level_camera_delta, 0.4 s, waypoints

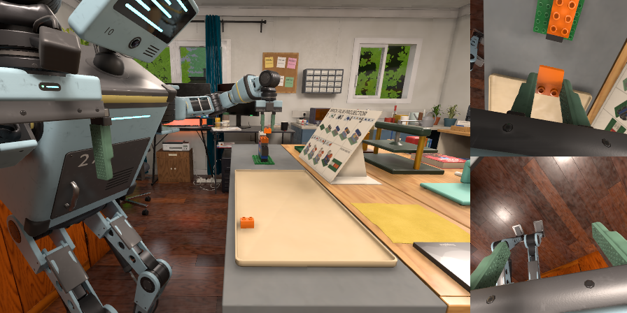R -203 95 243, 0 100 1, -41 0 -91, 110. L 144 120 1007, -1 100 0, 100 1 1, 30. Base. Camera 1097, 0 24 97, 100 -1 0

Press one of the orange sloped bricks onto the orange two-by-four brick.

R500500500 L501504580500500500470
